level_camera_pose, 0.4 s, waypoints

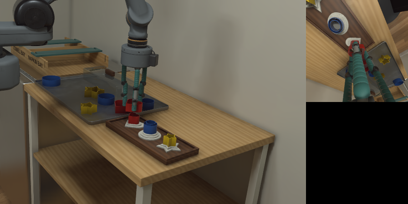R -33 454 1222, -1 100 0, -76 -1 -65, 43. Camera 1397, 3 34 94, 100 -8 0
R492614555499600500424499435043

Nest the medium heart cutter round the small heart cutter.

R493616554499600500423499436037
